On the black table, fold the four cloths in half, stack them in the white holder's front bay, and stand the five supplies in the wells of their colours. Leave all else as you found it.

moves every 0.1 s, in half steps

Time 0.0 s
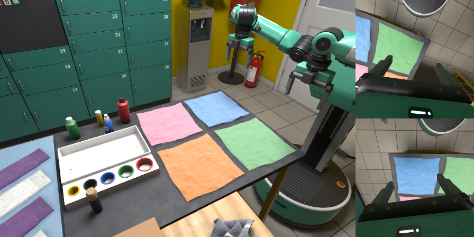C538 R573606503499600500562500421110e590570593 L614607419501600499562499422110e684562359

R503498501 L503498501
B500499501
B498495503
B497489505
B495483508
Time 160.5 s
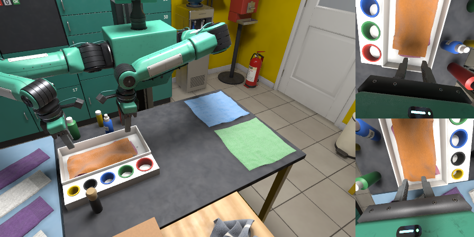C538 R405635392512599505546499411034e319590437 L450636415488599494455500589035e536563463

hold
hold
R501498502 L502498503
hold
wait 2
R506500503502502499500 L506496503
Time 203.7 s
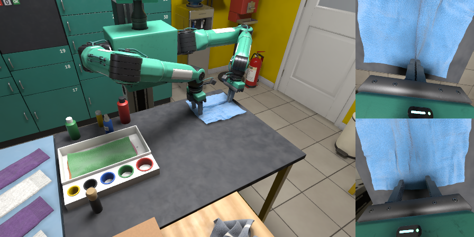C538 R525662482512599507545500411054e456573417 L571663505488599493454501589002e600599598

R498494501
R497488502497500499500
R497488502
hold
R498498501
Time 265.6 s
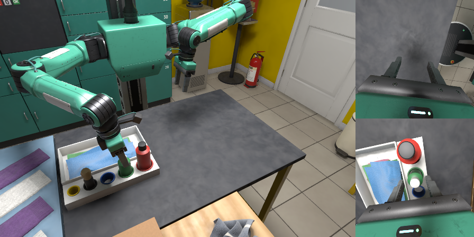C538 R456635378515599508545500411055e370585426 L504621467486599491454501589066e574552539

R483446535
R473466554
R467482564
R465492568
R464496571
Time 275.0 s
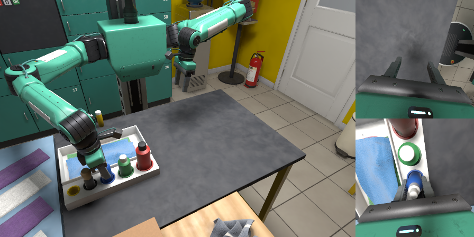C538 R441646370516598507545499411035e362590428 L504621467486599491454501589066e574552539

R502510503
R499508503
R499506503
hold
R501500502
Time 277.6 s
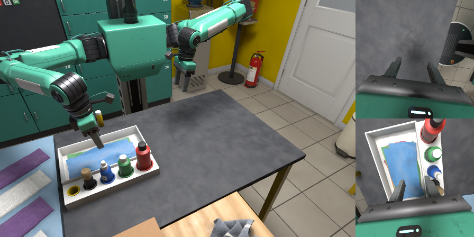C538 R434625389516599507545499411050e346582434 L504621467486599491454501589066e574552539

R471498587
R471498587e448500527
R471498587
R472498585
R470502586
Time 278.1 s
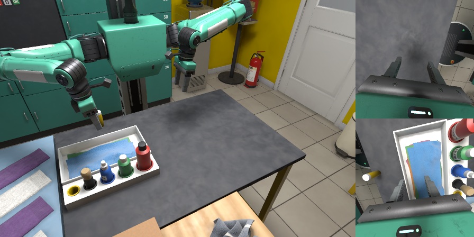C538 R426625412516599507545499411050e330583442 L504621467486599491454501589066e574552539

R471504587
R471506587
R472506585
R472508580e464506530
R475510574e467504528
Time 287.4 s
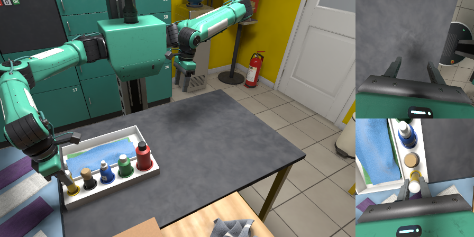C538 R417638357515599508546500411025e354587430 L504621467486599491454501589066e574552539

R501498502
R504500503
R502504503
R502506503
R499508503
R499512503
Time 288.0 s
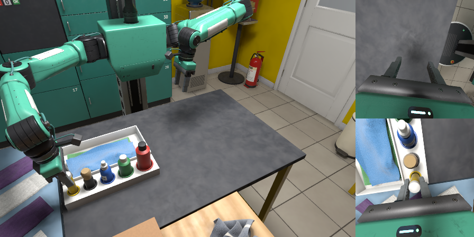C538 R417640357515599508546500411025e355588430 L504621467486599491454501589066e574552539

R499516503
R501518502
R501516502
R500516504
R500514504
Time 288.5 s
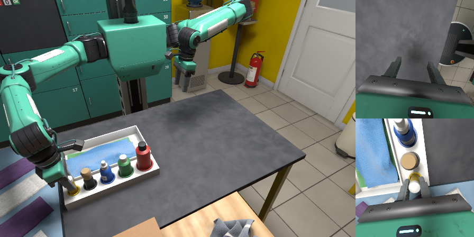C538 R417646357515599508546500411025e354590429 L504621467486599491454501589066e574552539

R501510502
R501508502
R500506504
R500502504
hold
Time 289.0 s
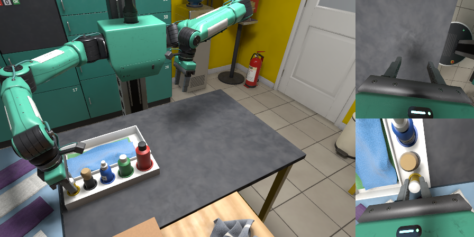C538 R417648357516598507546499411025e354591429 L504621467486599491454501589066e574552539

hold
R499502503500500500518
hold
hold
R501496502
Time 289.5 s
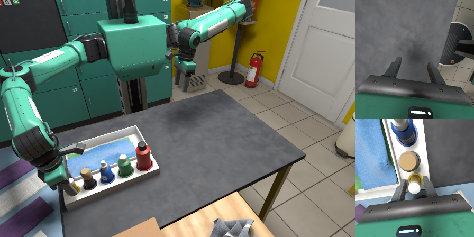C538 R417649357516598508546500411043e354592429 L504621467486599491454501589066e574552539

R501494502
R502490503
R500486504
R499478503
R498470501
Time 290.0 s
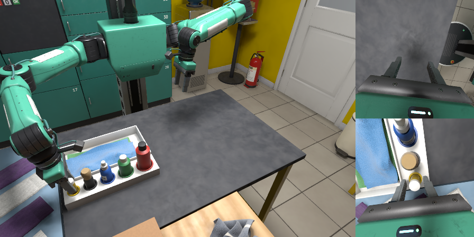C538 R417645357516598508546500411043e354591430 L504621467486599491454501589066e574552539

R501460502
R499448503500500500524
R497438506
R492432511
R485432527
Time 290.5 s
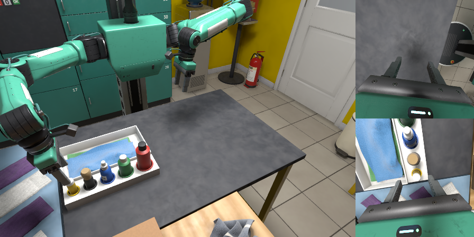C538 R416630358516598507546500411067e353585430 L504621467486599491454501589066e574552539

R479434544
R474444556e453476522
R474454560
R475462565
R476468571
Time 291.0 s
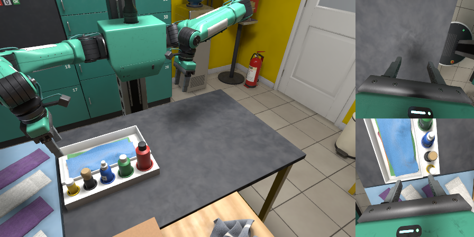C538 R408618374515599507546499411067e339580437 L504621467486599491454501589066e574552539

R476472576
R477474577
R477480577
R476484576
R477486573
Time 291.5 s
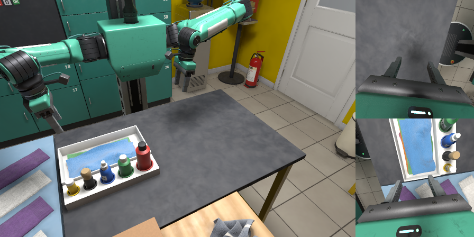C538 R401613394515599507546499411067e324582446 L504621467486599491454501589066e574552539

R479486569e462502531
R482490563
R487492553
R490496543
R492496534
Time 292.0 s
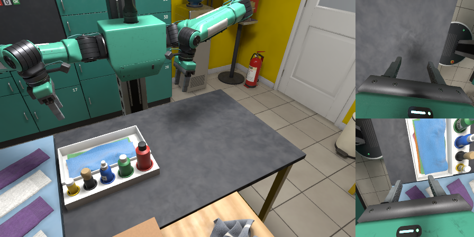C538 R397611408515599507546499411067e315584454 L504621467486599491454501589066e574552539

R495496524
R497496515
hold
hold
hold
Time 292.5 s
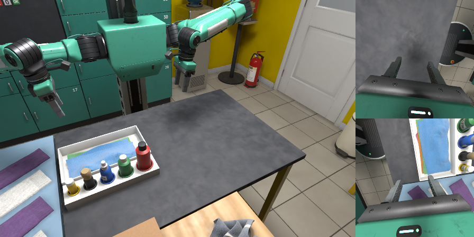C538 R396611410515599507546500411067e313585456 L504621467486599491454501589066e574552539

hold
hold
hold
hold
hold
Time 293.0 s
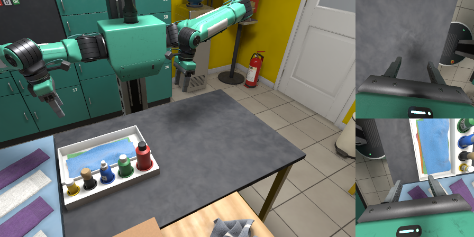C538 R396611410515599507546500411067e313585455 L504621467486599491454501589066e574552539

done
